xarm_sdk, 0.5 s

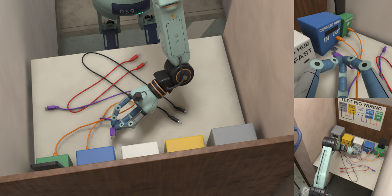R 576 -113 66, 40 -83 -39, -90 -28 -34, 0, tips 0 -10 146, 7 2 147, -6 3 147. Base. Camera 1126 -98 1328, -44 6 -90, 16 99 -1
arm.set_servo_cartesian([576.5, -113.3, 65.9, -139.4, -58.7, -109.1])
arm.set_gripper_position(0)
arm.move_thumb(0.0, -9.8, 145.6)
arm.move_index(6.6, 2.1, 146.9)
arm.move_middle(-6.5, 3.0, 146.8)
base.move(0.0, 0.0, 0.0)

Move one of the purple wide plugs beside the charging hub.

arm.set_servo_cartesian([564.7, -78.6, 60.9, -133.4, -31.3, -130.4])
arm.move_thumb(0.0, -8.4, 144.4)
arm.move_index(0.6, 0.2, 143.9)
arm.move_middle(-0.7, 0.7, 143.8)
base.move(0.1, 0.0, 0.0)
